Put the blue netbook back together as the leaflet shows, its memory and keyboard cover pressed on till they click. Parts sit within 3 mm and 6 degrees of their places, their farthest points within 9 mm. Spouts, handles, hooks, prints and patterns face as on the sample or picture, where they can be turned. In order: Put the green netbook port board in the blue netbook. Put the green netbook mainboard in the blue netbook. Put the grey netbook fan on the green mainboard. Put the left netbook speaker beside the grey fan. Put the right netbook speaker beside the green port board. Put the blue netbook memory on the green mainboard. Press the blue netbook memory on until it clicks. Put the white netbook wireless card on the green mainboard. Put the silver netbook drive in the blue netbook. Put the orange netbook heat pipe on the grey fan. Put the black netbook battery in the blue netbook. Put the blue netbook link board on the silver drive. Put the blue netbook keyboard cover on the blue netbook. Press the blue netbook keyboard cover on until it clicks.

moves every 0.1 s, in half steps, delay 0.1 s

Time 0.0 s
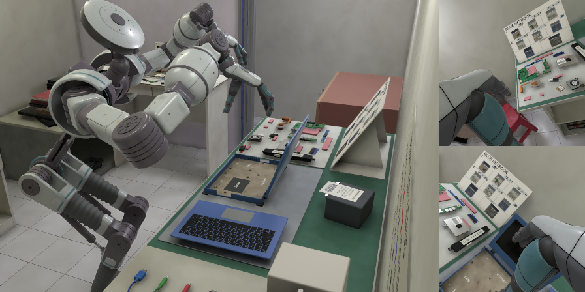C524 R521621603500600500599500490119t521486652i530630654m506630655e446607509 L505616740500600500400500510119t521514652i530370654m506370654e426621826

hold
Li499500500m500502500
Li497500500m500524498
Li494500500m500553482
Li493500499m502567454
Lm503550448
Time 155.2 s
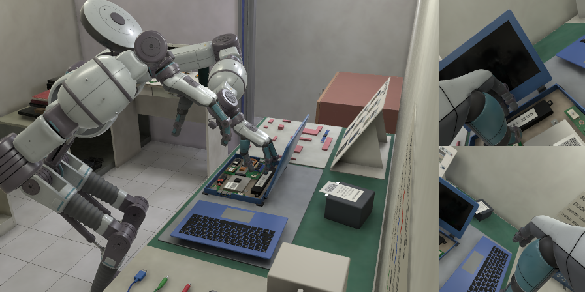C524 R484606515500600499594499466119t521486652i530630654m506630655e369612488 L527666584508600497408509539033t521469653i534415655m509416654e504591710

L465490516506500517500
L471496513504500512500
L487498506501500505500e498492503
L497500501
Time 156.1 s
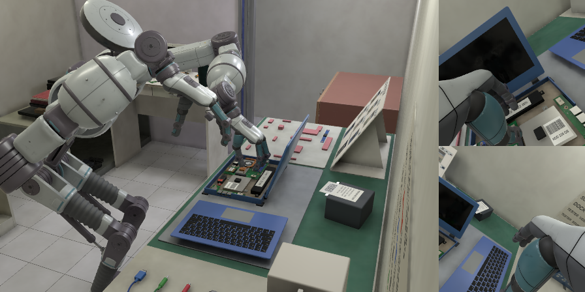C524 R484606515500600499594499466119t521486652i530630654m506630655e369612488 L521664586500600500408500539034t521469653i534414655m509416654e504590712

Lt500534501i493467500m499526455
Lt500534497i490470496m501516452
Lt501523496i493482495m502507467
Li495491497m501502485
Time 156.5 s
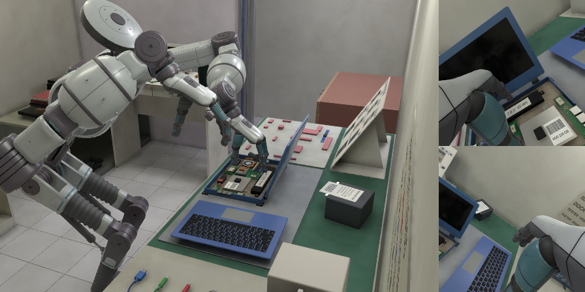C524 R484606515500600499594499466119t521486652i530630654m506630655e369612488 L521664586500600500408500539076t521506654i525376655m508443604e504590712

Lm500502493
hold
hold
hold
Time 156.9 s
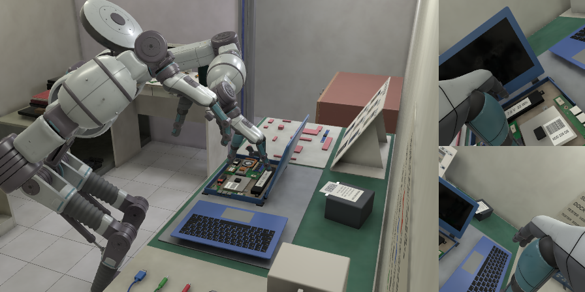C524 R484606515500600499594499466119t521486652i530630654m506630655e369612488 L521664586500600500408500539085t522514652i522371653m508446593e504590712

L507500509500502500500t500492501i500503501
L513500522500504500500t500489502i500507502
L523502539501508498500t500487501i500510502
L533502557499514497500t499488500i499511501e497504571
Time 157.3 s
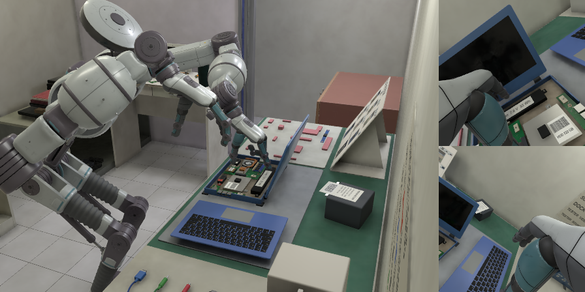C524 R484606515500600499594499466119t521486652i530630654m506630655e369612488 L524665591501600500409500542072t522504654i522378655m508446593e504590717

L544500578499522497500t499490500i499510500e493506594
L552500592499526497500t500490500i500510500e488514614
L555502596498530496500t500491499i500510500e481514617
L556504594499534495500t501490493i500510497
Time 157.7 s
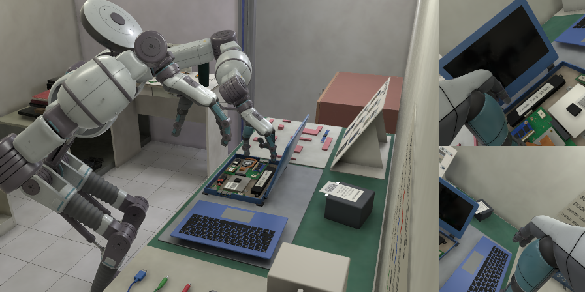C524 R484606516500600499594499466119t521486652i530630654m506630655e369612488 L535665609503600499419503559052t522491653i521391655m508446593e501592740

L558500593500534496500t501489486i500509492
L559502592500536496500t502490483i501509487e471518595
L561500588500538496500i503508484e470516585
L563500589501538494500t501494492i503509487e472518570
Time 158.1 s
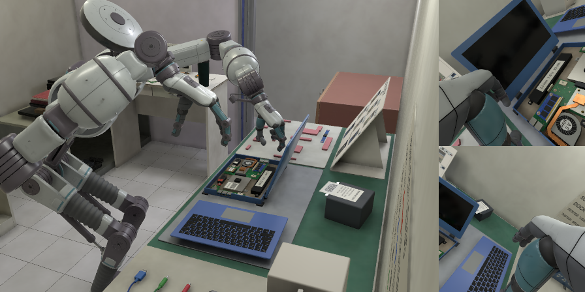C524 R484606516500600499594499466119t521486652i530630654m506630655e369612488 L548665629507600498439506579032t524478637i523405642m508446593e495596760

Re500498500 L567502587501538494500t500492496i502509493
L570500586501540494500t500492498i501510498
L569510583503540495500t500492499i500505500
L575500580502540492500t500497501i500501500e491540523
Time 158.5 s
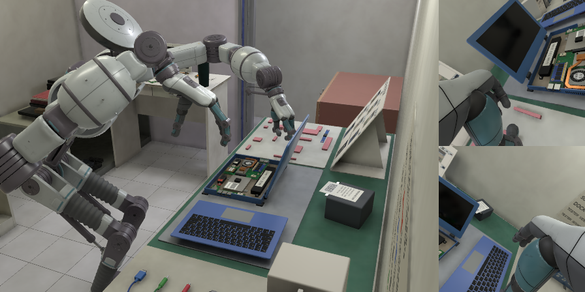C524 R484606516500600499594499466119t521486652i530630654m506630655e369612488 L563665647511599496464508593018t524469633i525416635m508446593e491605771

L574504579505540491500t501502499i501504499m500500499
L576502576505540491500t500504500i500502500m501500500
L578506572506538494500t500499500
L582506573506536494500m500500501
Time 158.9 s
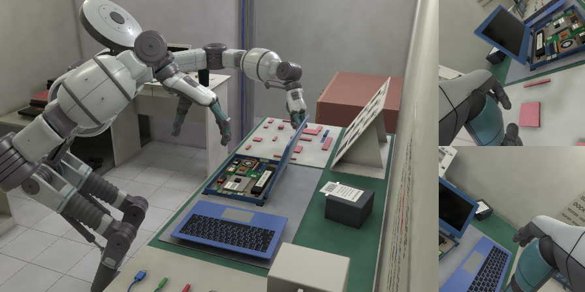C524 R484606516500600499594499466119t521486652i530630654m506630655e369612488 L579666664515599495494506600018t524470633i526417635m509446593e492614770

L582508570507534492500e525516454
L580510569507532492500t501498499i501504499m500500499e530508443
L584512567507530492500t500499500i500500501m500500499e532508428
L581522563507528492500t500499500i500499500m500500499e534508413
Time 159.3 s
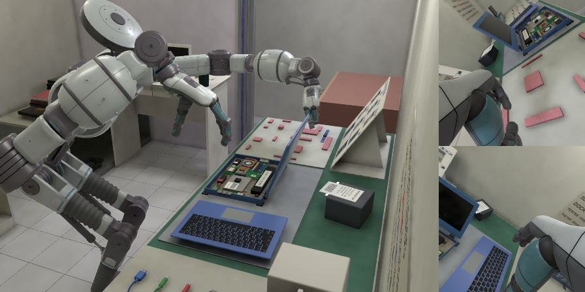C524 R484606516500600499594499466119t521486652i530630654m506630655e369612488 L598668680519598493518504598014t524467633i526419635m509446592e498618759

L567534547506522494500m500500501e530508411
L550540533508516495500
L530538516507510497500
L514526504
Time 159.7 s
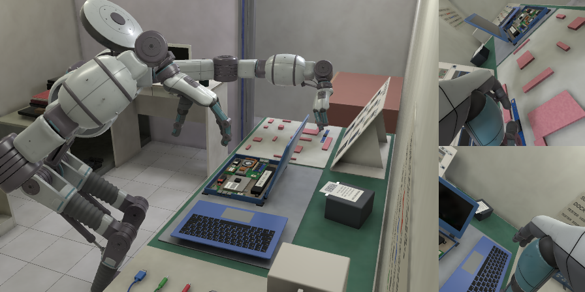C524 R484606515500600499594500466119t521486652i530630654m506630655e369612488 L609675688520598492531502595015t524466633i526417635m509446593e503621741

L505512499
L500502500504500498500
hold
L500500500
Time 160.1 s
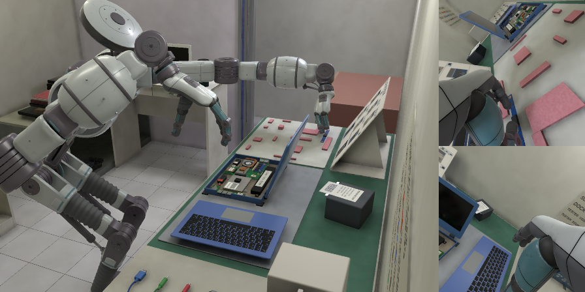C524 R484606516500600499594499466119t521486652i530630654m506630655e369612488 L609677688521597493532500595015t524466633i526417635m509446593e503621741

L501502498
L502512497
L502524497
L504524498
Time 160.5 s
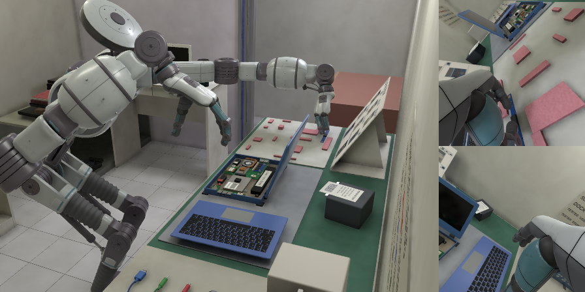C524 R484606515500600499594499466119t521486652i530630654m506630655e369612488 L610679687521597493532499595015t524466633i526417635m509446593e504623739

L503516499
L501506498
L500502500
hold
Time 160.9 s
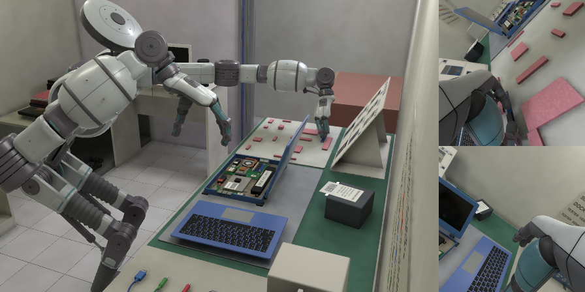C524 R484606515500600499594499466119t521486652i530630654m506630655e369612488 L610682687521597493532499595015t524466633i526417635m509446593e504624738

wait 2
L501502498
hold
L500502500
L502502501t500496500i500503500
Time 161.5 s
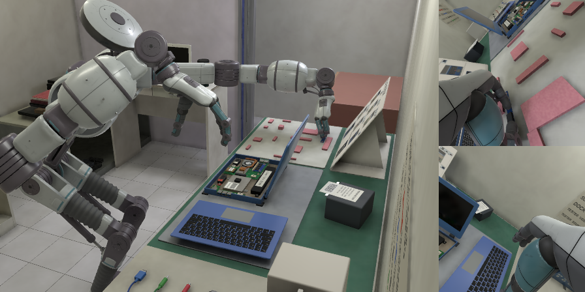C524 R484606515500600499594499466119t521486652i530630654m506630655e369612488 L610682687521597494532499595015t524466633i526417635m509446593e504624738

Lt500495500i500505500
hold
Lt500502500i501505500
Li501505500
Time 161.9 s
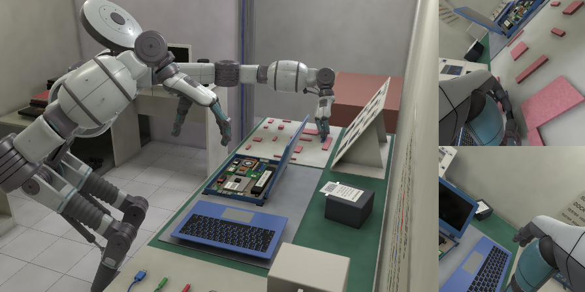C524 R484606515500600499594499466119t521486652i530630654m506630655e369612488 L610682687521597493532499595008t524462633i526422635m509446593e504624738

L500502500
Li500505500
L500504500i499500500
Lt500497499i500502499m500500498
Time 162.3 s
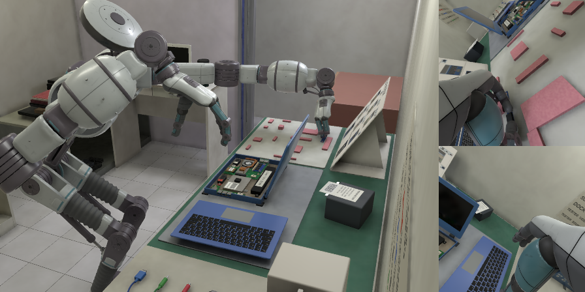C524 R484606515500600499594499466119t521486652i530630654m506630655e369612488 L610682687521597493532499595009t524466633i527426635m509446593e504624738

Lt500496499m500500496
Lt500496499i500503499
Lm500500496
Lm500500496
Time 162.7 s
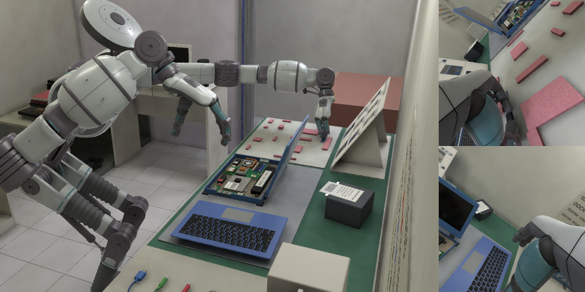C524 R484606516500600499594499466119t521486652i530630654m506630655e369612488 L610682687521597493532499595008t524464633i527425635m509446589e504624738

hold
hold
L500488500
L498474499
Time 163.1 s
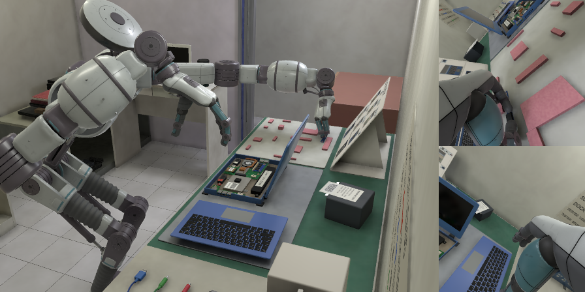C524 R484606515500600499594499466119t521486652i530630654m506630655e369612488 L610681687521597494532499595008t524464633i527425635m509446586e504624738

L489456491t501496499i501505498m500500498
L474448477t501495499i501506498
L450454456t501494498m500500497
L430466437500500500500t500493497i501507497m500499497e482484569
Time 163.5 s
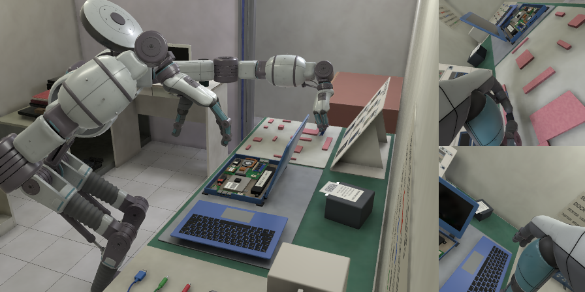C524 R484606515500600499594499466119t521486652i530630654m506630655e369612488 L604672682522597494532499595008t524464634i527426636m509446584e502620747

L418480427t500492497i501507497m500499497e480488565
L410486420499500502500e480492553
L405496417t501491497m500500497e486498538
L406498416e492496525
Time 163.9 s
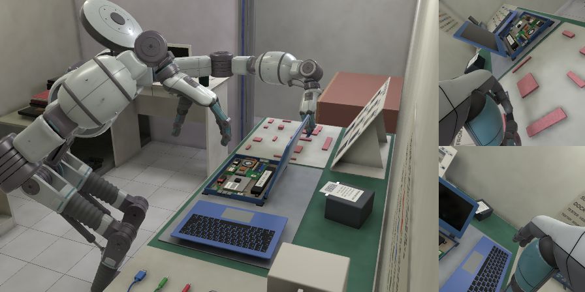C524 R484606515500600499594499466119t521486652i530630654m506630655e369612488 L585668665522597495531498595009t524464634i527426636m509445581e498618759

L409502415499500502500e492496516
L410502413e501496503
L411502411e504494493
L415504409e508492484
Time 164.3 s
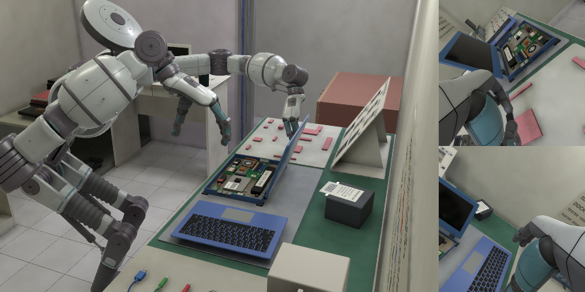C524 R484606516500600499594500466119t521486652i530630654m506630655e369612488 L566669647522598496531498595008t524464634i527426636m509445579e497616760

L418500407499500502500e512488472
L419502405501500503500e514490464
L423500403e517488452
L427502400499502502500e518490448
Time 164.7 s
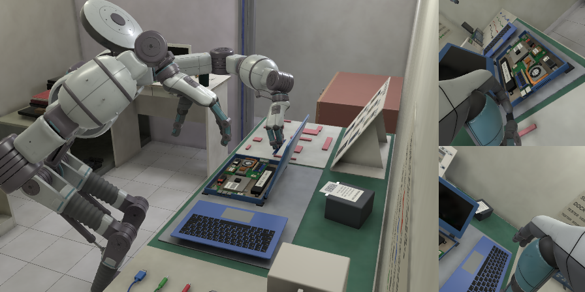C524 R484606515500600499594500466119t521486652i530630654m506630655e369612488 L548669626521598496531497595008t524464634i527426636m509445579e500613753

L431502398e519488437
L432504396499500502500e520488428
L436500394e518482424
L437504395e516488419
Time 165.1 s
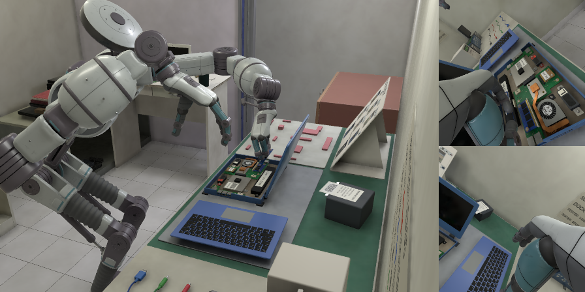C524 R484606516500600499594500466119t521486652i530630654m506630655e369612488 L533670603520598496531497595008t524464634i527426636m509445579e504610737

L438504393500500500500e513486412
L439508396e510488410
L448510408e506494420
L460516427e503502437
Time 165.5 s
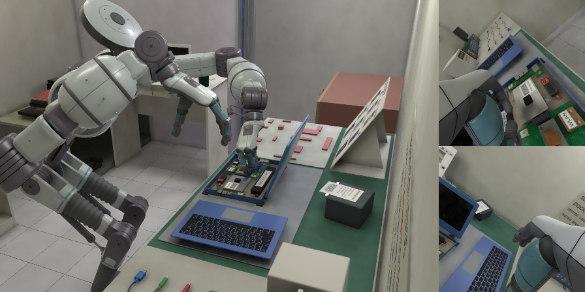C524 R484606515500600499594500466119t521486652i530630654m506630655e369612488 L520671581520598497531497595008t524464634i527426636m509445579e506607718

L479520457e502510462
L495522485e501512487
L504516500e501512498
L503504502e500502504
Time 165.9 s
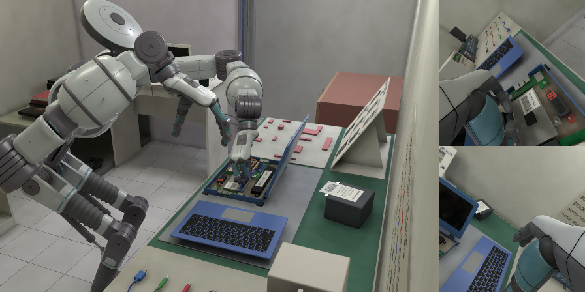C524 R484606516500600499594499466119t521486652i530630654m506630655e369612488 L518675575520598497531497595008t524464634i527426636m509445579e506609713

hold
hold
L500500500501500503500
L504504500503500514500
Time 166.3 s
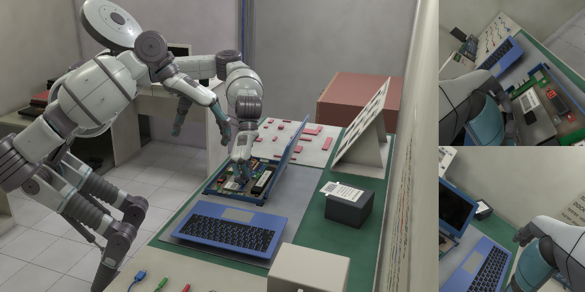C524 R484606515500600499594499466119t521486652i530630654m506630655e369612488 L518675575519598497531497595008t524464634i527426636m509445579e506609713

L505508499509500524500
L504510498507500520500
L501506498
L499506502502500501500
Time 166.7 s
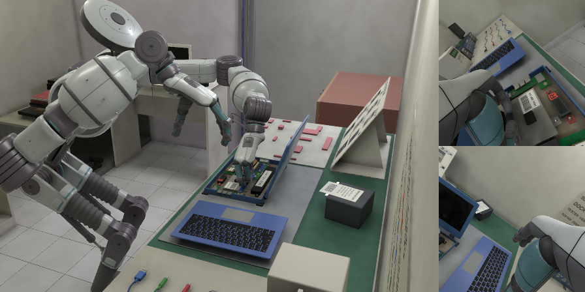C524 R485607515500600499594500466119t521486652i530630654m506630655e369612488 L518677575507600500531498595008t524464634i527426636m509445579e507614710

L499504502
L500506500
L502508501
L500508500
